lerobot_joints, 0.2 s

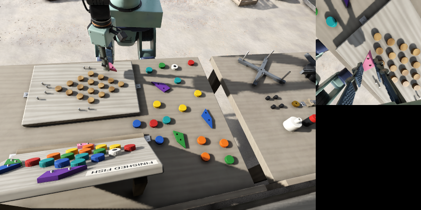R joints 45 18 29 145 -23 21 -65, 292 -84 82, -1 1 -100, 94 -35 -1, 33. Torso joints 350. Base. Camera 868 -23 639, -53 18 -83, 14 98 13
{"j1.pos": 45.3, "j2.pos": 17.9, "j3.pos": 28.8, "j4.pos": 145.2, "j5.pos": -22.9, "j6.pos": 21.1, "j7.pos": -65.2, "grip.pos": 24, "t1.pos": 349.7, "forward.pos": 0.0, "left.pos": 0.0, "turn_left.pos": 0.0}

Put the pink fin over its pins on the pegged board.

{"j1.pos": 57.3, "j2.pos": 19.3, "j3.pos": 32.7, "j4.pos": 143.9, "j5.pos": -27.7, "j6.pos": 22.5, "j7.pos": -78.5, "grip.pos": 0, "t1.pos": 349.3, "forward.pos": -0.1, "left.pos": 0.1, "turn_left.pos": 0.0}
